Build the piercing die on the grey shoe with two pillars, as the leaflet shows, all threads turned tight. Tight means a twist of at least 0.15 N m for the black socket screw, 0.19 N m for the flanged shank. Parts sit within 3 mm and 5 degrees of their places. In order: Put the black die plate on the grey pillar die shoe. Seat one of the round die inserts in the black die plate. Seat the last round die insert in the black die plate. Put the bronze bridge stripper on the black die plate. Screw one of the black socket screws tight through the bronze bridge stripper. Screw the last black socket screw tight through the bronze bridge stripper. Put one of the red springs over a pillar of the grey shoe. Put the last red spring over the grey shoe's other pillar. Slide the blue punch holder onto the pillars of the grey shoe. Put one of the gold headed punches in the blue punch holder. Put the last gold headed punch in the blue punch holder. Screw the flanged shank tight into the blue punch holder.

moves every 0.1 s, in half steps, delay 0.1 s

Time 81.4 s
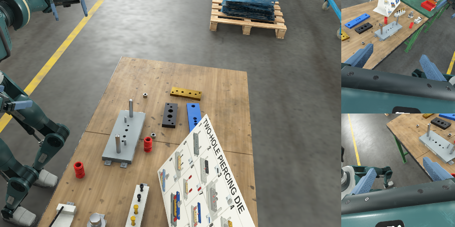C542 R389662447537551577588508452110e310682400 L407650567537547420409501458110e351674655

hold
B504500498
B513500495
B526499489
B539499484
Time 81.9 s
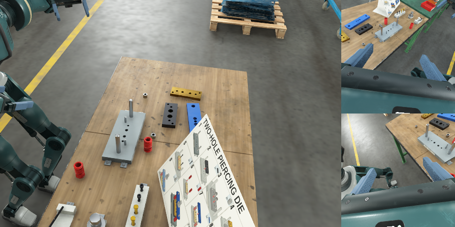C542 R391662445538551577587508451110e312682399 L411650566537547420409501459110e354674654

B550498480
B556498478
B560498476
B561498475
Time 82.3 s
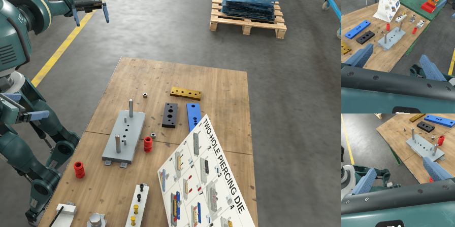C542 R408662435543551574584508446110e324682394 L435650553531547417406501465110e381674646

B559498475
B553498478
B545498482
B535499486
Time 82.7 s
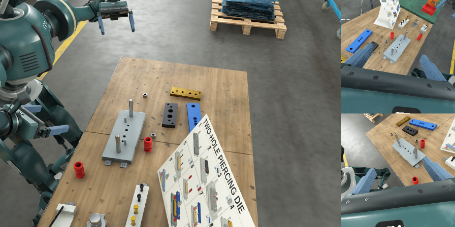C542 R426663421548551571580508440110e339682387 L462650538525547415404501472110e415674634

B523499490
B510500495
hold
hold
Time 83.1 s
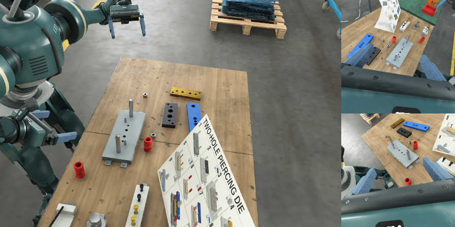C542 R431663416550551570578508438110e346682384 L470650532523547415403501474110e429674628

hold
hold
hold
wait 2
L503500501
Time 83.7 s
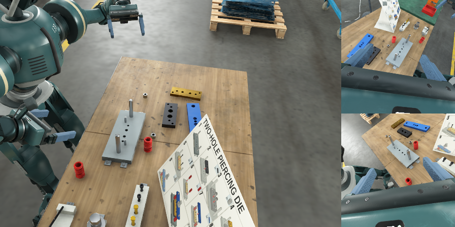C542 R431662417550551570578508438110e345682384 L470650533523547415403501474110e429674628

L507502501
L512504500499500503500e509506495
L516506500e513510490
L520508498500498504500e514510492
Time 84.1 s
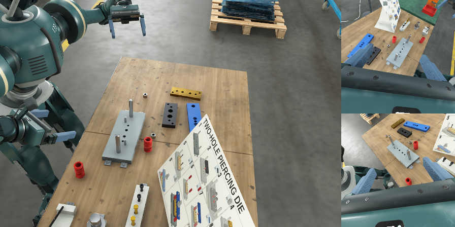C542 R431662417550551570578508438110e345682384 L471651533523547415403500474110e429674628

L524512498500498504500e516510488
L528514496500500504500e522512485
L531516494503500505500e526510485
L534518492504500507500e530510483
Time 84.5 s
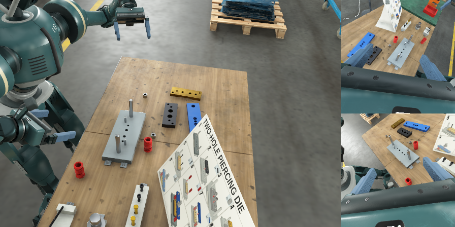C542 R431662417550551570578508438110e345682384 L476653532522548415404497474110e433677626

L535522489504500507500e530510480
L535526485506500506500e533510477
L536530482508502507500e535506476
L536530479510502506500e537500476
